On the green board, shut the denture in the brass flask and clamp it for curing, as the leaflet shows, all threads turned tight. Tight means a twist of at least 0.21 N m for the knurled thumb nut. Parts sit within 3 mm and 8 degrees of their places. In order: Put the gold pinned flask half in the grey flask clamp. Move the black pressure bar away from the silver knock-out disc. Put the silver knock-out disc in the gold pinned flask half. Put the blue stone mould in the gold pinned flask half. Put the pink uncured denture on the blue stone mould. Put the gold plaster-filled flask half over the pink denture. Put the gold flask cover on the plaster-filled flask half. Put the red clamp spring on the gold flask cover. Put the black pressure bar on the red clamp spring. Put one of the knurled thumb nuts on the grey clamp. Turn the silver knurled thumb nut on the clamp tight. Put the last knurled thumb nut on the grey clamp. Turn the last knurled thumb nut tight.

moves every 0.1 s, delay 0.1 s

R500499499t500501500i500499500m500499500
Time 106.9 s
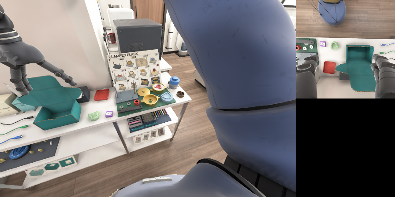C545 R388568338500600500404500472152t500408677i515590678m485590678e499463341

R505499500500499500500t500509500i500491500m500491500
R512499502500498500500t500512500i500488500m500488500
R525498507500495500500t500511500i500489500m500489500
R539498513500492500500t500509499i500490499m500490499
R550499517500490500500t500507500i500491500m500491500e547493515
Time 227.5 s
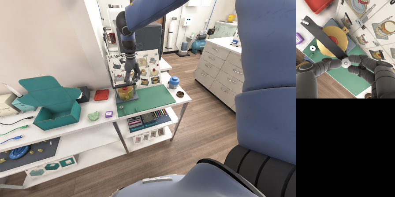C545 R473605398500600500563500578015t500478657i515516659m485516659e569474363

R500498499500550500500
R500499499500550500500m500491496e505514509
R500499499500550500500
R500499499500549500500
R501499499500550500500e505515507
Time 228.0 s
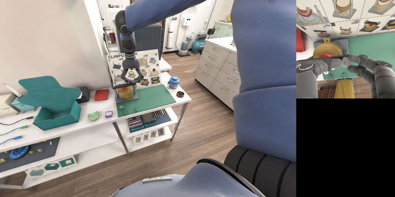C545 R473605398500600500600500495015t500479658i515516660m485516660e572482368

R501499499500549500500
R501499499501547500500e502508504
R501499499501545500500e500504503
R501499499500545500500
R501499499500547500500e503512506
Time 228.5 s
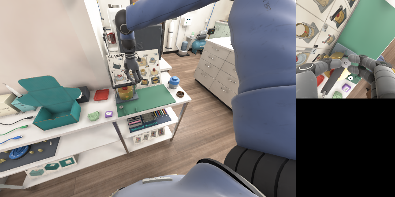C545 R473605398500600500560500420015t500478658i515515660m485516660e574486370

R501499498500549500500
R501499498500549499500e503512506
R501499498500550499500
R501499498500550500500
R501499498500549500500e504512505
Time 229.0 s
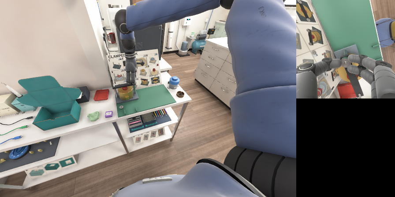C545 R473605398500600500481500402015t500479658i515516660m485516660e575491372

R501499498500549499500
R500499497500550499500
R500499497500549500500e502511505
R500499497500549500500
R500499497500548499500
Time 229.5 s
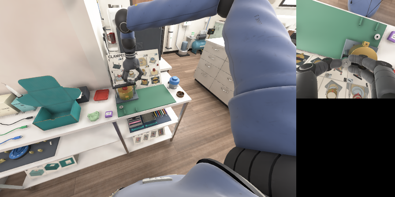C545 R473605398500600500406499465015t500479658i515516660m485517660e577498375

R500499498500547499500e500510504
R500499498500544500500e499498499
R500499498500544500500e498492497
R499499498500545500500
R499499498500547500500t500510495i500490494e501507503
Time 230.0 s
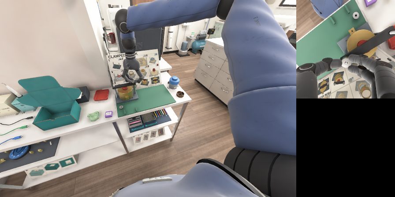C545 R473605398500600500412500548015t500480658i515516660m485517660e577498375

R499499499500547500500
R499499499500543500500
R499498499500527500500
R500498499500510500500
hold
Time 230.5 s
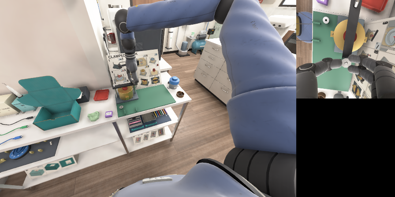C545 R473605398500600500462500593015t500479658i515516660m485517660e578502377

hold
R499498499500498500500t500507497i500492496m500493497e500494497
R499498499500497500500t500503499i500497499m500497499e499488495
R499498499500497500500t500499500i500501500m500501500e499489496
R499499499500496500500t500498500i500502500m500502500e500492497
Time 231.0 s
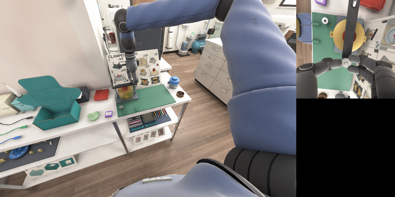C545 R473605398501600500461500592015t500479658i515516660m485517660e577499376

R499499499500492500500t500497500i500503500m500504500e502501500
R500499499500487500500t500496500i500504500m500505500
R500499499500473500500t500495500i500507499m500507500
R499499499500459500500
R499498498500454500500t500500501m500503500e498493497
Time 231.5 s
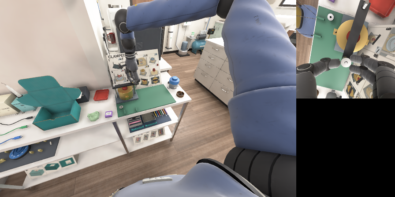C545 R473605398500600500434500575027t500473658i515523660m485523660e577496374

R499498498500453500500i500501500
R499498498500452500500e498490496
R499499499500452500500t500501500
R499498499500452500500e496490496
R499499499500452500500
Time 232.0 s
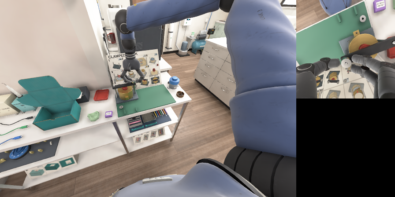C545 R473605398500600500400500504028t500474659i515525660m485525660e576492373

R499498498500452500500e496491496
R500499498500452500500
R499498499500452500500e496490495
R499499499500452500500
R499498499500453500500e495489494
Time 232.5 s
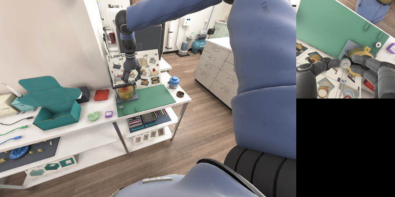C545 R473605398500600500442500419028t500474659i515525660m485525660e573484369

R499498499500453500500
R499498499501452500500
R500498499501451500500e495488494
R500499499500450500500
R499499498500449500500e493488493
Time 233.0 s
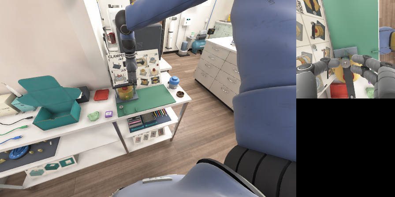C545 R473605398500600500529500404028t500474659i515525660m485525660e570477365

R499499498500450500500
R499498498500450500500e492487492
R499498499500450500500
R499498499500450500500
R500499499500450500500e492488492
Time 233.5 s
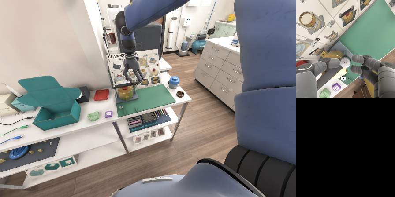C545 R473605398500600500591500459028t500474659i515525660m485525660e566471362

R500498499500450501500
R499498498500451500500
R499499498501450500500e488487491
R499499498500450500500
R500498499500450500500
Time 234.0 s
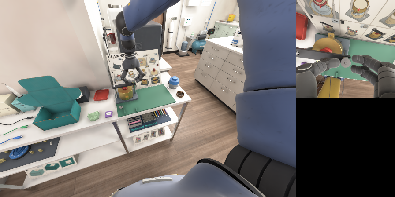C545 R473605398500600500582500558028t500474659i515525660m485525660e560462355

R500498499500450500500e488489490
R499499499500450500500
R498498499500458500500
R499498499500477500500
hold
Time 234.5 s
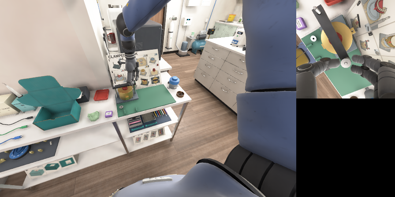C545 R473605398501600500511500599028t500474659i515525660m485525660e554456350

R500499499
hold
Rt500505500i500495500m500495500
R499499498500501500500
R499499498500502500500i500495500m500495500e507508508
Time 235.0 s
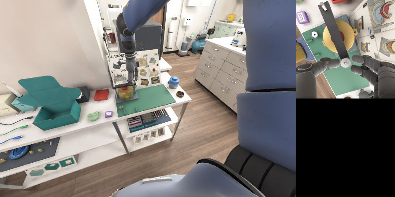C545 R473605398500600500510500600024t500476659i515523660m485523660e555456350

R499499499500503500500t500498499i500495500m500495500e510512511
R500499500500504500500i500495500m500495500e509512510
R500499500500504500500i500501500m500495500e508511510
R499499498500506500500t500505498i500499499m500499499e509513511
R499499498500512500500t500510496i500496497m500497497e513518515
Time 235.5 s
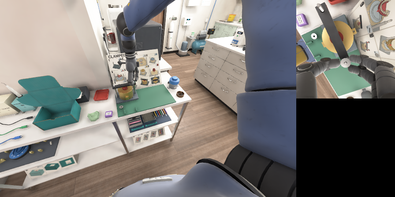C545 R473605398500600500515500599020t500475658i515518660m485517660e559460354

R499500498500522500500i500494497e518527520
R499499499500535500500t500507497m500495497e517528520
R500499500500546500500t500507497i500494497m500494497
R500499499500549499500t500508496i500493497m500494497
R500499499500550499500t500510496i500493497m500493497
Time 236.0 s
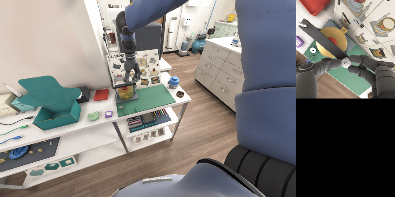C545 R473605398500600500569500573017t500478658i515518659m485517659e568473363

R500499499500550500500t500510495i500492496e506515509
R500499499500550500500t500512495i500490496m500491496
R500499499500549500500
R500499499500550500500e506515509
R501499499500550500500
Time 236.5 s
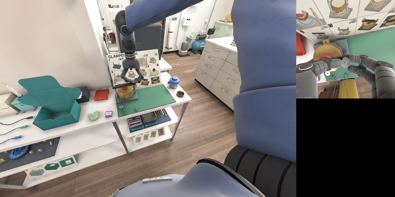C545 R473605398500600500599500488016t500478658i515517660m485517660e571480367

R501499499500550500500
R501499499500550500500e506515508
R500500498500548500500e502507504
R500500498500546500500e501504502
R500499498500545500500
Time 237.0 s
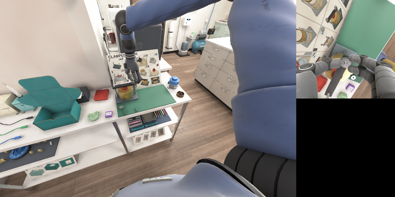C545 R473605398500600500550500414016t500478658i515517660m485517660e573485369

R501499498500546500500
R501499498501548500500e504513506
R501500498501549500500
R500499498500549500500e503513506
R500499498500550500500
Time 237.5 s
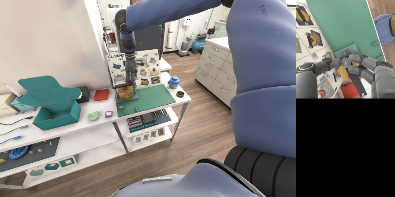C545 R473605398500600500465500406016t500479658i515517660m485517660e576491372

R500500498500550500500
R500500498500548500500e502511505
R500500498500548500500t500511495i500490494m500490495
R500500498500547499500
R500499498500547499500e501511505
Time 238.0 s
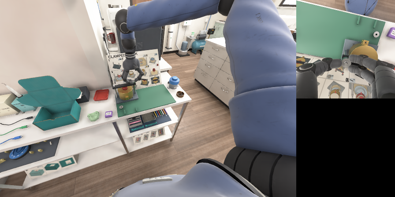C545 R473605398500600500407499464016t500479658i515517660m485518660e577496374

R500499498500548500500
R500500498501547500500e501510504
R500499499500546499500e497495498
R499499499500544499500e496492497
R499499499500544500500
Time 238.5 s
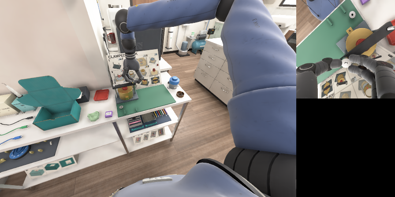C545 R473605398500600500412500548016t500479658i515518660m485518660e577498375

R500499499500545500500e502509504
R500499499500539500500
R500499499500522500500
hold
Rt500510496i500489493
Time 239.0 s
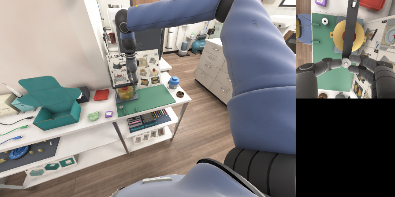C545 R473605398500600500464500593016t500479658i515518660m485517660e578501376

hold
Rt500506498i500493496m500493497e498498499
R500499499500498500500t500501499i500499499m500499499e497493497
R500499499500497500500t500499500i500501500m500501500e498492497
R500499499500497500500t500498500i500503500m500503500
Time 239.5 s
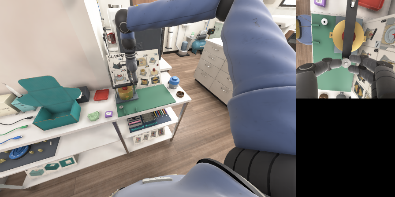C545 R473605398500600500463500593017t500478658i515518660m485518660e577497375

R500499499500495500500t500497500i500504500m500504500
R500499499500491500500t500495500i500506500m500507500
R499499499500483500500t500495501i500505500m500505500
R499499499500468500500t500498500e497495498
R499499498500456499500
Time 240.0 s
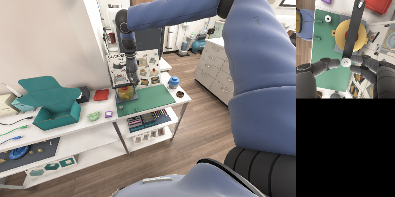C545 R473605398500600500449500586028t500473659i515523660m485524660e577497375

R498498498501452500500t500501500e497490496
R499498499500452500500t500501500
R500498499500451500500
R499499499500451500500e497491496
R499498498500451500500
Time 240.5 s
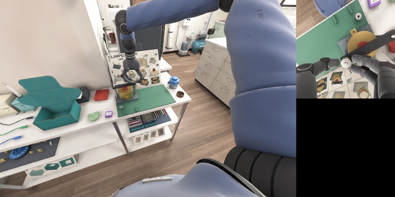C545 R473605398500600500400500507029t500474659i515525660m485525660e575490372

R499498498500451500500e496489495
R499498499500451500500
R499498499500451500500e496489495
R500499499500451500500
R499499499500451500500e495489494
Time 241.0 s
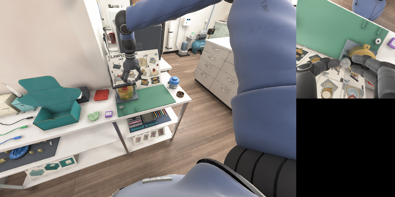C545 R473605398500600500434500425029t500474659i515525660m485525660e573484369

R499499498500451500500
R499498498501451500500
R500498499501451500500e495488494
R500499499500451500500
R499498499500451500500e493488493
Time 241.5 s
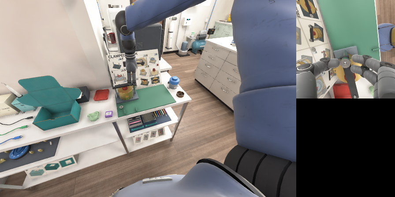C545 R473605398500600500520500402029t500474659i515525660m485525660e570477365

R499498499500451500500
R499498498500452500500e492488492
R499499498500452500500
R499499498500451500500
R500498499500451500500e492488492
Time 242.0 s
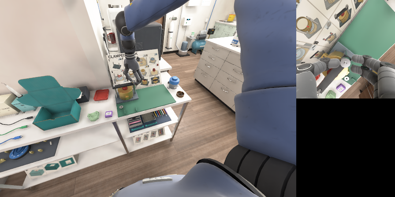C545 R473605398500600500585500448029t500474659i515525660m485525660e566470361

R500498499500451500500
R499499499500451500500e490487491
R499499499500451500500
R499498498500450500500
R499498498500455501500e490489491
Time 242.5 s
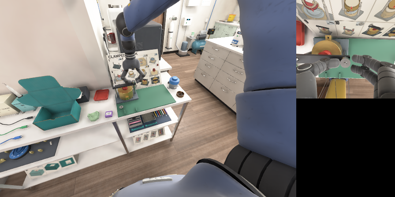C545 R473605398501600500593499538029t500474659i515525660m485525660e560463356

R500499499500473501500
hold
R499498499500499500500
R499498499
hold
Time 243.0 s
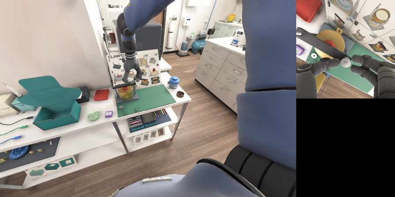C545 R473605398500600500568500573029t500474659i515525660m485525660e558459353

Rt500505500i500495500m500495500
R499499499501501500500e503507506
R499499499500502500500i500495500m500495500e506511509
R499499499500503500500t500498500i500495500m500495500e507512510
R500499500500503500500i500495500m500495500e507512510
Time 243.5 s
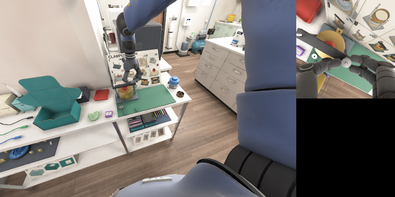C545 R473605398500600500570500572020t500477659i515520660m485520660e559461354

R500500499500504500500i500494500m500495500e506512510
R499500499500506499500i500500499m500494500e507513510
R499499498500511499500t500502499i500499499m500499499e510519513
R499499498500519500500t500507497i500496497m500496497e516527518
R499499498500532500500t500512495i500491496m500493495e516528519
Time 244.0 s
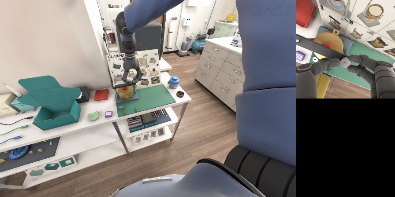C545 R473605398500600500579500561019t500475659i515517660m485516661e564467359

R499499499500543500500t500514494i500489495m500490494
R499499499500547500500m500490495
R499498499501548499500i500490496m500489495
R500498499500548499500t500512494e504514508
R500498499500548500500
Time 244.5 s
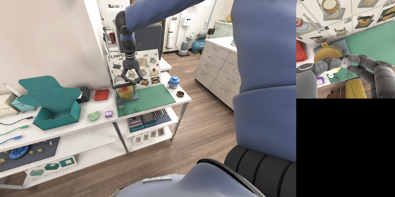C545 R473605398500600500597500475014t500478658i515515660m485515660e571479367

R500499499500548500500i500490495
R500499499500548500500e504513508
R500499499500547500500
R499499498500545500500e500505503
R500498499500545500500
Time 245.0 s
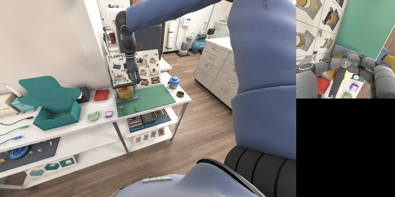C545 R473605398500600500542500409014t500478658i515515660m485515660e573485369

R500498499500547500500e501509504
R500499499500548500500
R500498499500548500500
R500498499500548500500e503514507
R499498499500548500500
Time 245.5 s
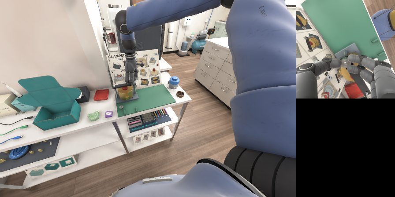C545 R473605398500600500456500410014t500478658i515515660m485515660e575490372

R499498498500549500500e502511505
R500498499500548500500
R499498499500548500500
R499498499500548500500e502512505
R500498499500547500500e501507503
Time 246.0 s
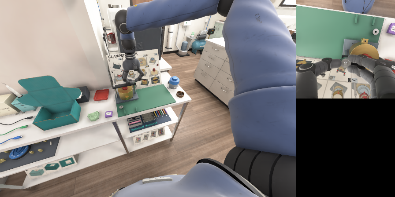C545 R473605398500600500402500479014t500478658i515515660m485515660e576496374

R499498499500542500500t500510495i500491496e498492497
R499498499500535500500t500512494i500490495m500488494e495478491
R499498499500529500500e496484493
R500498499500526500500i500491495
R500499500500523501500i500492495m500486493e501498499
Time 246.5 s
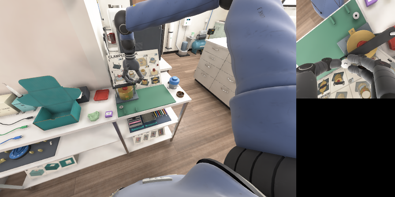C545 R473605398501600500407501536014t500478658i515513660m485517661e575490372

R500499501500519501500
R501498501500512501500
R501498501
R501498501500502500500
Ri500496496m500484492
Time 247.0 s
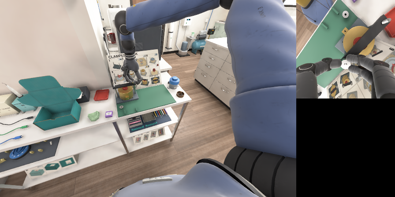C545 R472606397500600500417500556013t500479658i515511660m485518661e575490372

hold
Rt500509496i500497497m500487494
Rt500503499i500499499m500495498
R501497501t500499500i500501500m500500501
Rt500498500i500502500m500501500
R501497501t500497500i500504500m500502500
R501496501t500496500i500505499m500503499
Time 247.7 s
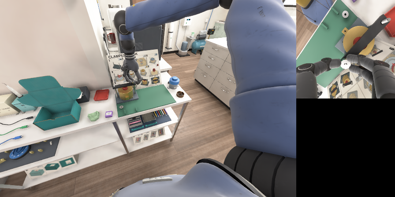C545 R472605397501600500418500557017t500477658i515512661m485520662e574490372

R501494502t500494500i500511499m500506499
R501491502t500497500i500513498m500505498
R500488502t500500501i500516498m500504498
Rt500502500i500515497m500501499
R499496499t500502500i500504500m500499500
